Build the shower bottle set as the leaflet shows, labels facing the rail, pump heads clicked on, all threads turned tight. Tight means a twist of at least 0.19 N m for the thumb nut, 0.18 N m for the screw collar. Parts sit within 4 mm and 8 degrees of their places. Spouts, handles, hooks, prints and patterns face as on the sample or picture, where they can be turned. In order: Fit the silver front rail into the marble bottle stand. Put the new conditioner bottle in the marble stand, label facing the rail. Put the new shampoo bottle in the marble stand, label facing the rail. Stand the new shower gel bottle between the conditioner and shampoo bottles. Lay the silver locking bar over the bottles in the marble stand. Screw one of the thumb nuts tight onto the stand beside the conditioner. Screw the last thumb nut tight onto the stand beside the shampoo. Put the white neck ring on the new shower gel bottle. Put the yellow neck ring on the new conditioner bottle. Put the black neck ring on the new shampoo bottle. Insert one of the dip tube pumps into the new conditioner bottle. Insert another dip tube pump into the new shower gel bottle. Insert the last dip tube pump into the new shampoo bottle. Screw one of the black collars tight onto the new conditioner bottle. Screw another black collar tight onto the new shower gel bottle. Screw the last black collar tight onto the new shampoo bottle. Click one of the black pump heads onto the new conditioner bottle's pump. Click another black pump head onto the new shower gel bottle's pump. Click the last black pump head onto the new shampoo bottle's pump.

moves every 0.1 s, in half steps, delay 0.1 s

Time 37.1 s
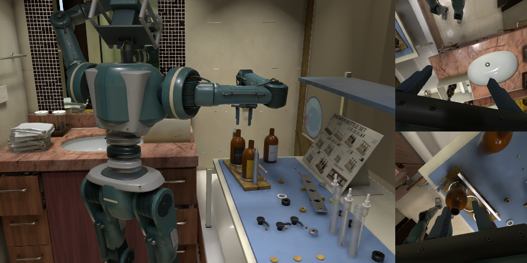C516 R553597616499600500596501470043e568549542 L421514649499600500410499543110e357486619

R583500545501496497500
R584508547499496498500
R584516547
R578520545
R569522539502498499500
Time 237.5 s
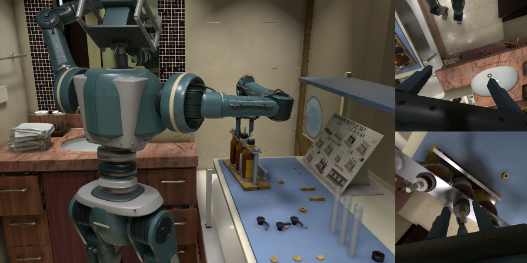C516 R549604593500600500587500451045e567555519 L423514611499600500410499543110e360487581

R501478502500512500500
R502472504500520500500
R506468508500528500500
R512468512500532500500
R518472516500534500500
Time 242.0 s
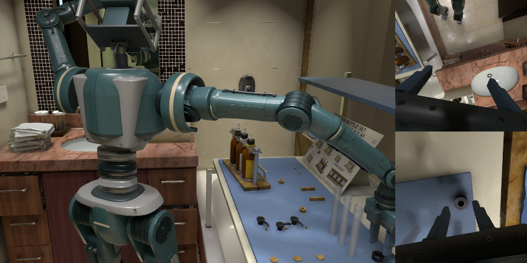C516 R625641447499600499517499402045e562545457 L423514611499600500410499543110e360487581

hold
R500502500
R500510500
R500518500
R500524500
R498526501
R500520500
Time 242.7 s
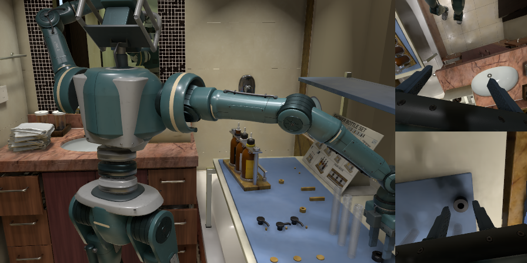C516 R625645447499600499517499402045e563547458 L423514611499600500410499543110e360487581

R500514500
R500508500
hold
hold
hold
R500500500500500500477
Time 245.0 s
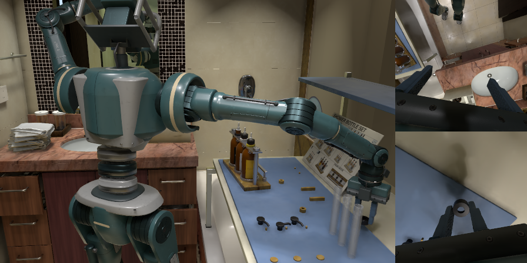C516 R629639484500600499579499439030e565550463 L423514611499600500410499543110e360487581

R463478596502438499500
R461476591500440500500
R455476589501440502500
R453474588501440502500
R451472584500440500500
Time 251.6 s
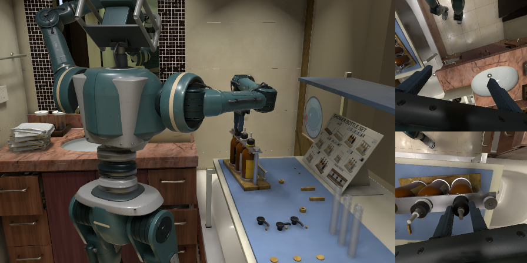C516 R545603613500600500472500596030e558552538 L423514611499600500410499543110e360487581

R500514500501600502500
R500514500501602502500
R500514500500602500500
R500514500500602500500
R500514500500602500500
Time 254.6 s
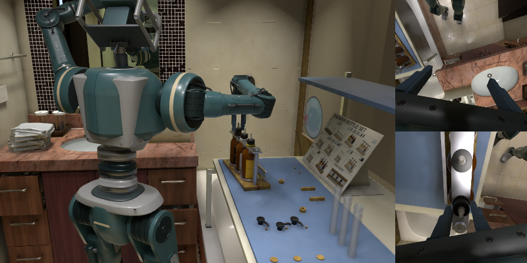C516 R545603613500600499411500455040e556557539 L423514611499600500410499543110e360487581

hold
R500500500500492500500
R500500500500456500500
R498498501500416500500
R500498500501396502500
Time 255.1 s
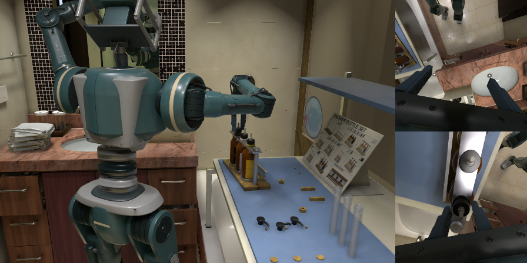C516 R545603613500600499424500435040e556557539 L423514611499600500410499543110e360487581

R499500498501392502500
R499502498500392500500
R500500500500394500500
R500500500500392500500
R500500500500394500500
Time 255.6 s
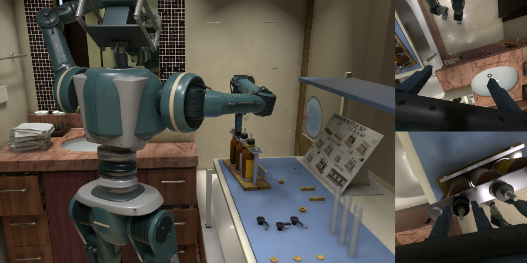C516 R545603613500600499515499401040e557555539 L423514611499600500410499543110e360487581

R500500500500392500500
R500500500500392500500
R500500500500394500500
R500500500500394500500
R500500500500392500500
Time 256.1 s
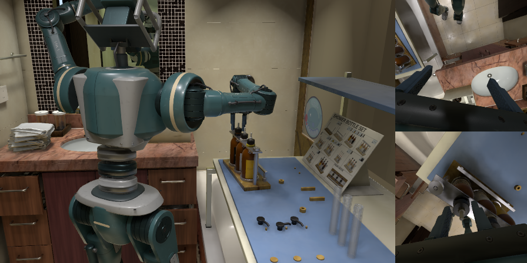C516 R545603613501600500592499462040e557554538 L423514611499600500410499543110e360487581

R500500500500392500500
R500500500500392500500
R500500500500394500500
R500500500500394500500
R500500500500392500500
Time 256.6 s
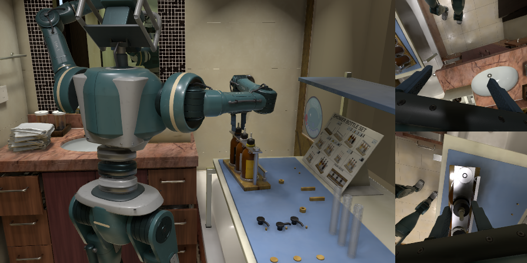C516 R545603613501600500581499559040e557553538 L423514611499600500410499543110e360487581

R500500500500392500500
R500500500500392500500
R500500500500392500500
R500500500500394500500
R500500500500394500500
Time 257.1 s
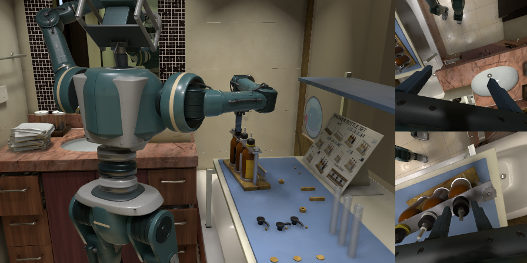C516 R545603613500600501492499600040e558552538 L423514611499600500410499543110e360487581

R500500500499392498500
R500500500499392498500
R498500501500392500500
R500500500500392500500
R500500500500400500500
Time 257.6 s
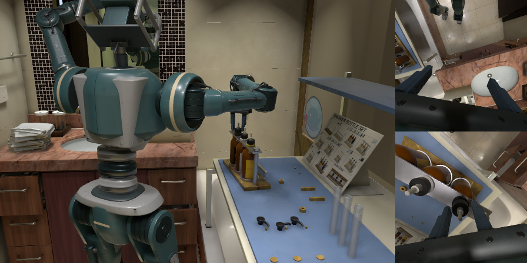C516 R545603613500600501411500545040e558552538 L423514611499600500410499543110e360487581

R500500500498438501500
R500500500500478500500
hold
hold
R500500500500500500481
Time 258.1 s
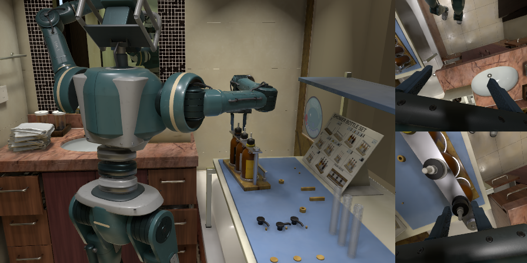C516 R545603613500600501400500508040e558551538 L423514611499600500410499543110e360487581

hold
hold
hold
R500502500500504500500
R500506500498516501500
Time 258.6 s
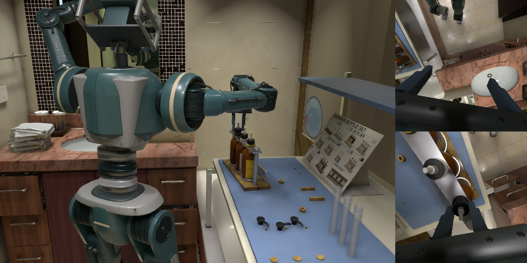C516 R545603613500600501400500508030e558551538 L423514611499600500410499543110e360487581

R500512500498534501500
R500514500500564500500
R500514500500590500500
R502514499498602501500
R500514500498606501500
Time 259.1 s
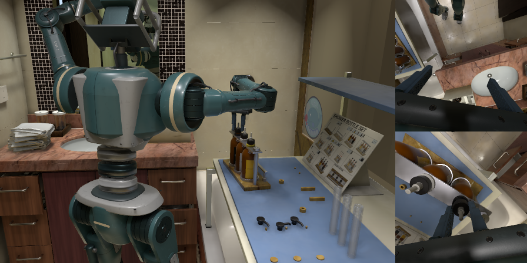C516 R545603613500600501420500560030e558552538 L423514611499600500410499543110e360487581

R500514500500606500500
R500514500500606500500
R502514499500604500500
R500514500500604500500
R500514500501606502500
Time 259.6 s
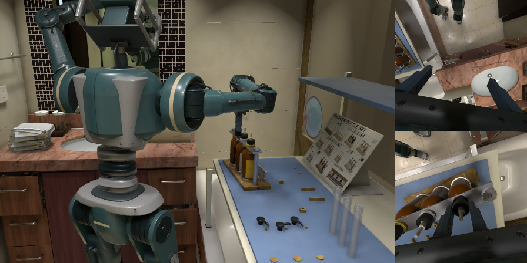C516 R545603613501600500506499600030e558553538 L423514611499600500410499543110e360487581

R500514500501608502500
R500514500500606500500
R500514500500604500500
R500514500500606500500
R500514500501606502500
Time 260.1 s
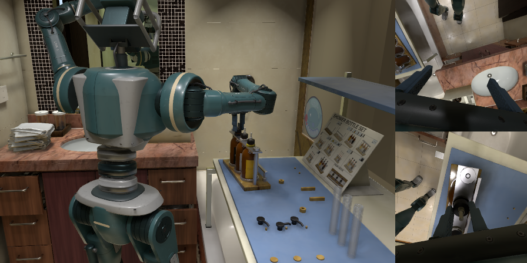C516 R545603613501600500587499549030e557554538 L423514611499600500410499543110e360487581

R500514500501606502500
R500514500498606501500
R500514500498604501500
R500514500500604500500
R500514500500604500500e501504497
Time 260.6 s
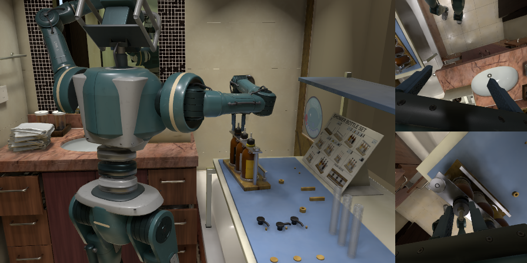C516 R545603613501600500589499454030e557555539 L423514611499600500410499543110e360487581

R500514500500608500500
R500516500501606502500
R500516500501606502500
R500520500501606502500
R501522502500606500500
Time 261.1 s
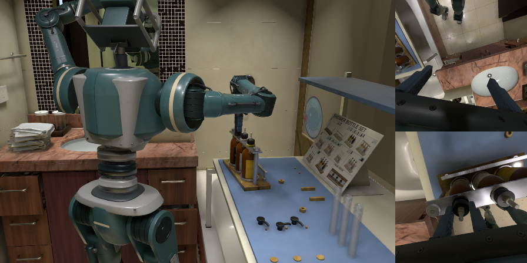C516 R545603613500600500510500400030e557556538 L423514611499600500410499543110e360487581

R501526502498606501500
R500526500501600502500
R500514500501576502500
R500504500498548501500
R500500500498524501500
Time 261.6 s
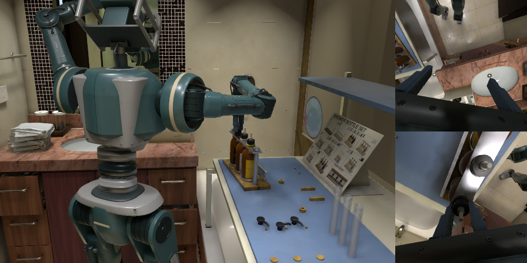C516 R545604613500600500433500426030e557558538 L423514611499600500410499543110e360487581

hold
hold
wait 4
R499502498
hold
hold
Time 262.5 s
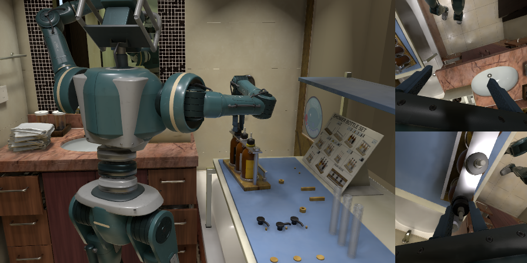C516 R545604613500600500428500431030e557558538 L423514611499600500410499543110e360487581

R500502500500500500510
hold
hold
hold
R498500501500494500500
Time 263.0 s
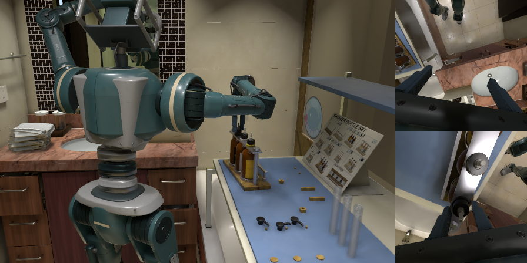C516 R545604613500600500428500431040e557558538 L423514611499600500410499543110e360487581

R500500500500458500500
R500498500500418500500
R500498500500402500500
R500500500500400500500
R502500499500398500500
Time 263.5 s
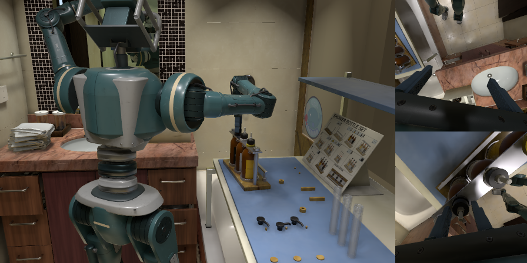C516 R545604613500600500480500402040e557557538 L423514611499600500410499543110e360487581

R502500499500398500500
R500500500500396500500
R500500500500398500500
R500500500500400500500
R500500500500398500500
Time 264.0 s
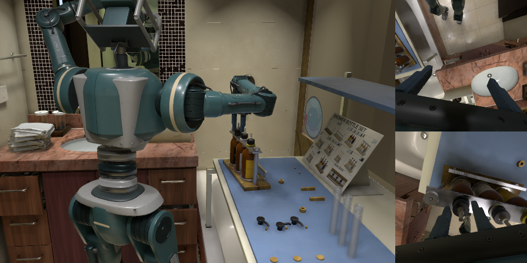C516 R545604613500600499570500428040e557556538 L423514611499600500410499543110e360487581

R500500500500398500500
R500500500500398500500
R500500500500398500500
R500500500500398500500
R500500500500400500500
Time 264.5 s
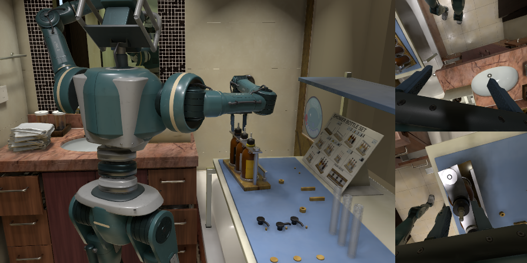C516 R545604612500600499598500518040e557554538 L423514611499600500410499543110e360487581

R500500500500406500500
R500500500500442500500
R500500500500480500500
hold
hold
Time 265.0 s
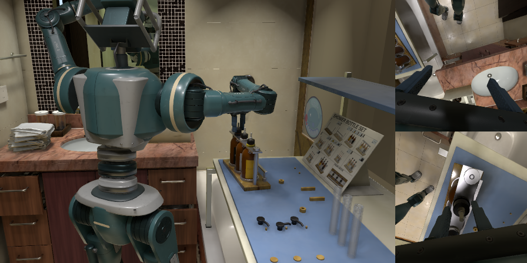C516 R545604613501600500575500567040e557554538 L423514611499600500410499543110e360487581

R500500500500500500481
hold
hold
hold
R500504500500502500500
R500514500500514500500
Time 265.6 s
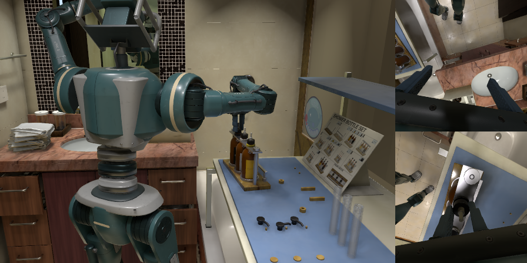C516 R545604613501600500575500567030e557554538 L423514611499600500410499543110e360487581

R500526500500532500500
R500528500500560500500
R500528500498584501500
R499528498499594503500
R499526498498598501500
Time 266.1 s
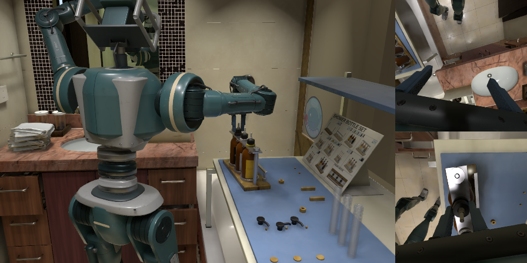C516 R545604613501600501595499530031e557554538 L423514611499600500410499543110e360487581

R499524498498598501500
R499524498498598501500
R499524498498598501500
R499524498499596503500
R499524498499598503500
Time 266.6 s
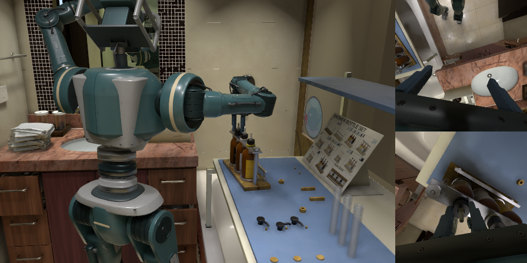C516 R545604613501600501576499435030e557556538 L423514611499600500410500543110e360487581

R497524499497596503500
R497522499497576503500
R499522498499552503500
R497522499498528501500
hold
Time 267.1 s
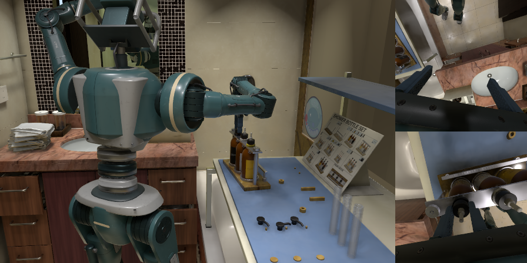C516 R545605613501600500520500402030e557557538 L423514611499600500410499543110e360487581

hold
hold
R499510498
R499500498
R499498498
R499500498499496503500
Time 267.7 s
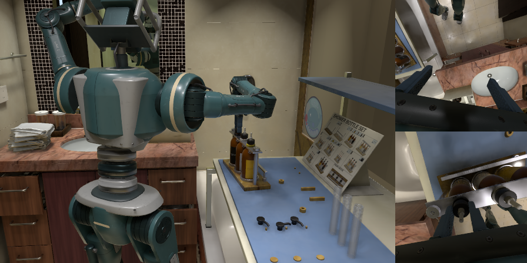C516 R545604613501600500518500402030e557557538 L423514611499600500410499543110e360487581

R499500498499476503500
R499500498498454501500
R499500498498444501500
R500500500498440501500
R500502500498440501500
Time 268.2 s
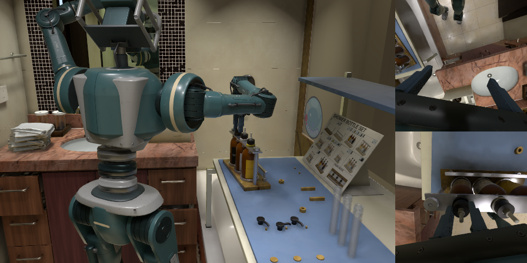C516 R545604613500600500551500414030e557557538 L423514611499600500410499543110e360487581

R499502498498446501500
R499502498500468500500
R499502498499488498500
R500502500497498499500
hold
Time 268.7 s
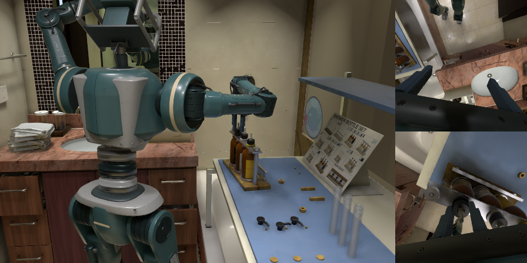C516 R545604613500600500575500434030e557556538 L423514611499600500410499543110e360487581

hold
R499502498500500500512
hold
R500502500
hold
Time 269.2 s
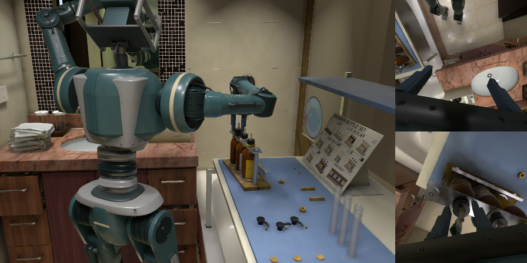C516 R545605612500600500575500434042e557556538 L423514611499600500410499543110e360487581

R500496500
R500480500
R500458496
R499438487500502500500
R497428475500504500500
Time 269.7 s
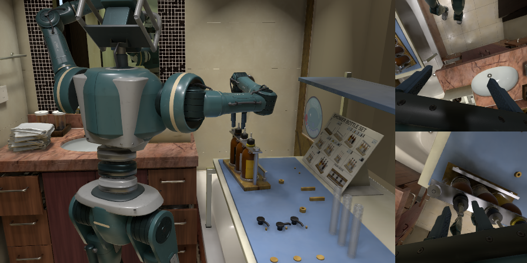C516 R545598612501600500575499434042e557554538 L423514611499600500410499543110e360487581

R499432461500508500500
R503442446500512500500e530464460
R508454432500518500500e535458442 Le498498501
R512466422498524501500e536462430
R518484415499530503500e535482422
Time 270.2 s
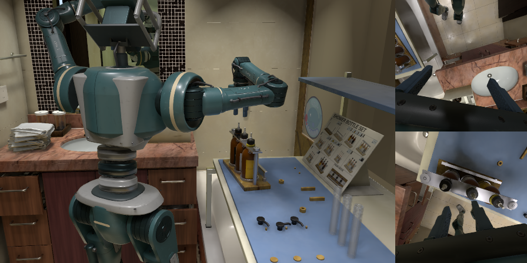C516 R545582598501600500567499426042e564545528 L423514611499600500410499543110e360486581

R523496412501536502500e532496412
R526508413498538501500
R527514419498536501500
R528520423498536501500
R527524426498536501500
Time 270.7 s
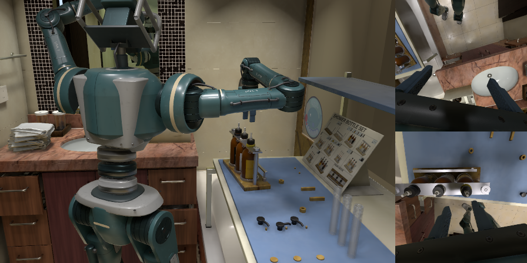C516 R551583574500600500538500408042e571544505 L423514611499600500410499543110e360487581

R527528426500536500500
R528530427500536500500
R528532427498536501500
R526534428498536501500
R526536428500536500500
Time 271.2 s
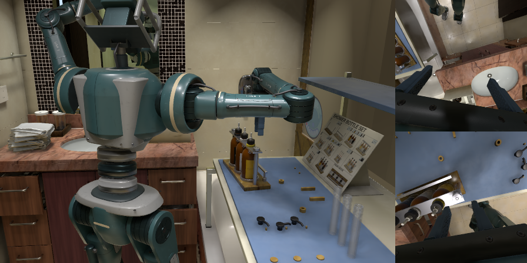C516 R559591553500600500504500400042e571547482 L423514611499600500410500543110e360487581

R526538428499536498500
R525540427499536498500
R525542427500536500500
R525544427500536500500
R524546423500536500500
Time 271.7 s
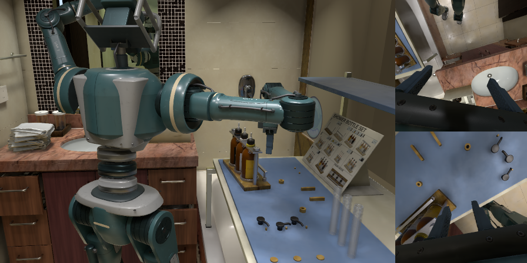C516 R565602533500600500469500405042e564547459 L423514611499600500410500543110e360487581

R521548422500536500500
R519550418500536500500
R518552415498534501500
R514552412500534500500
R512552413500532500500
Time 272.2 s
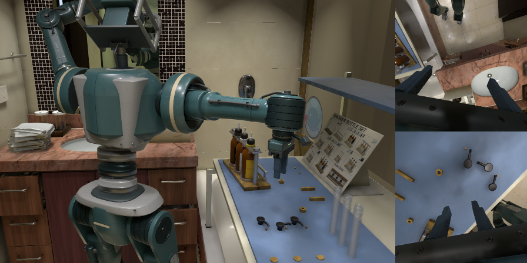C516 R570616510500600500439499421042e551542441 L423514611499600500410499543110e360487581

R507554411500530500500e452488458
R502554409500528500500
R496550411500524500500
R493544417500518500500
R489538428500512500500e466492478
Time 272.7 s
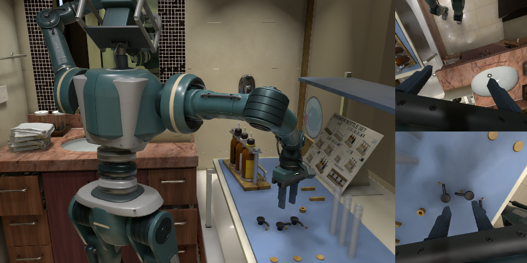C516 R570630485499600500420500439042e537538430 L423514611499600500410499543110e360487581

R488528446497508499500e475498483
R490518465
R494508483500502500500
hold
hold
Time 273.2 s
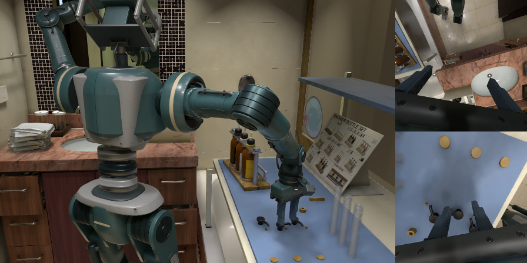C516 R567636474500600500417500444042e531536426 L423514611499600500410499543110e360487581

hold
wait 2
B502505500
B505512500
B509520500
B511526500
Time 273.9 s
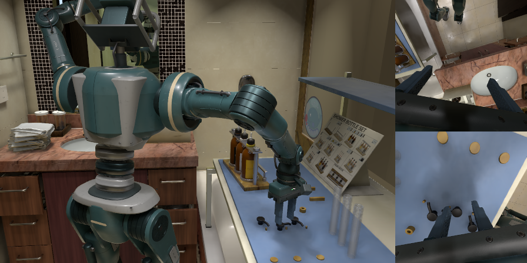C516 R565636477499600500417499444042e529536428 L421514613499600500410499543110e358487583

B512529500
B512529500
B512528500
B510524500
B508518500
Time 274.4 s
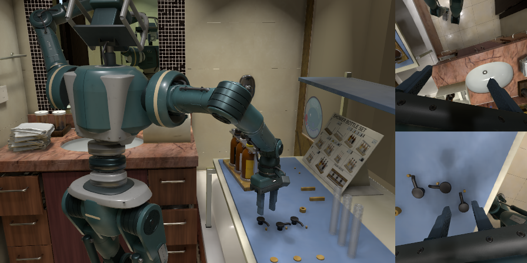C516 R554636490500600500417499444042e518536440 L410514627499600500410499543110e347487595

B504510500
hold
hold
hold
R500500500
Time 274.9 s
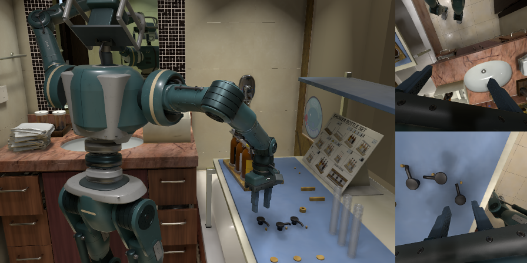C516 R551636493500600500417499444042e514536444 L407514629499600500410499543110e343487600

hold
hold
hold
R502510499
R502520499
R502526499
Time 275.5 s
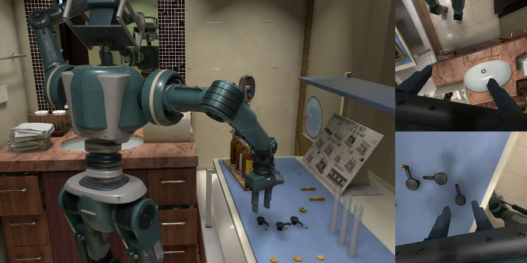C516 R551637493500600500417500444042e515536445 L407514629499600500410499543110e343487599

R502530499
R500532500
R499530503
R500522500
R502514499
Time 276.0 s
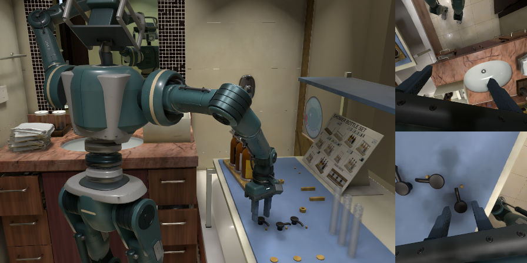C516 R551645493500600500417499444042e519539447 L407514630499600500410499543110e343487599

R500508500
hold
R500500500
hold
R500500500500500500474
hold
